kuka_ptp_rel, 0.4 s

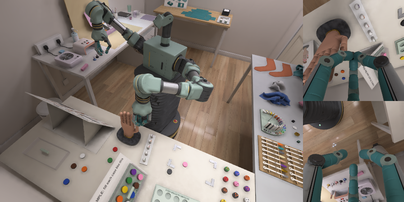R joints 149 45 -114 104 -91 125 -128, 375 -251 322, 0 1 -100, 74 -67 -1, 28, tips 0 -22 147, 19 11 147, -19 11 146. L joints 113 39 -93 84 -123 121 114, 568 258 206, 15 3 -99, -36 93 -2, 2, tips 0 8 146, 8 -4 146, -8 -4 146. Torso joints 214. Base. Camera 891 552 844, -55 -40 -73, -63 77 6

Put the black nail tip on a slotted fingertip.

R: GRIP(28.0)
L: PTP_REL {A1 -0.26, A2 -1.15, A3 0.56, A4 1.87, A5 -1.21, A6 1.08, A7 6.71}
L: GRIP(0.0)
